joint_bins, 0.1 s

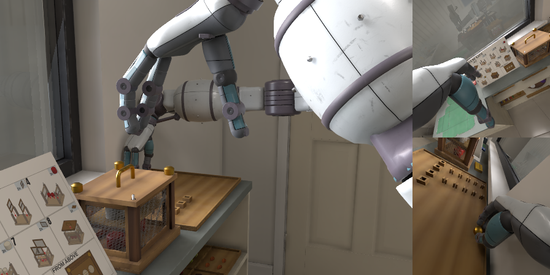R joints 108 32 -80 37 115 -75 -75, 943 -324 36, -1 -3 -100, 27 96 -3, 22, tips 22 39 152, 33 81 154, 9 80 154. L joints 11 79 65 121 90 -103 19, 459 546 411, 0 1 -100, -100 2 0, 119, tips 21 14 152, 30 -130 154, 6 -130 154. Torso joints 428. Base. Camera 230 1171 543, 30 -93 -23, -95 -31 0

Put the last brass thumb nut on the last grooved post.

128 130 128 131 128 128 129 34 128 126 129 128 128 128 128 128 128 128 128 128 128 128 128 128 255 128 128 128 128 128 128 128 128 128 128 128 128 128
